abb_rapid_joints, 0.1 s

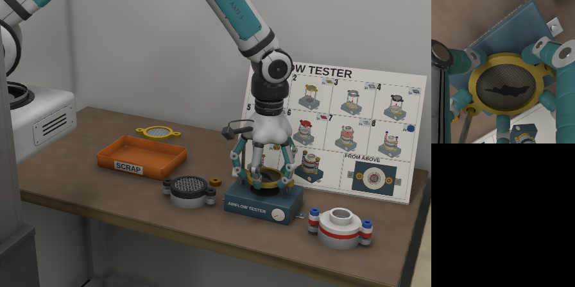R joints 54 42 101 0 37 -52, 381 -433 85, 0 0 -100, 100 -4 0, 81, tips 0 -41 146, 42 -14 146, 30 42 146, -31 42 146, -43 -14 146. Torso joints 736. Camera -783 -767 690, 85 33 -40, 37 -93 2
MoveAbsJ [53.5,42.1,101.4,0.2,36.5,-51.7], vmax, fine, tool0;
g_MoveTo 80.8;
Set_thumb [0.0,-41.3,146.0];
Set_index [42.3,-14.1,146.1];
Set_middle [30.4,41.8,146.2];
Set_ring [-30.5,42.3,146.3];
Set_little [-42.7,-14.3,146.3];
Set_torso [735.8];

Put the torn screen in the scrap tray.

MoveAbsJ [53.6,37.8,101.9,0.2,40.4,-51.7], vmax, fine, tool0;
g_MoveTo 66.0;
Set_thumb [0.0,-32.8,143.6];
Set_index [29.4,-9.0,143.0];
Set_middle [21.6,29.3,143.6];
Set_ring [-22.2,30.0,143.5];
Set_little [-29.2,-9.2,142.8];
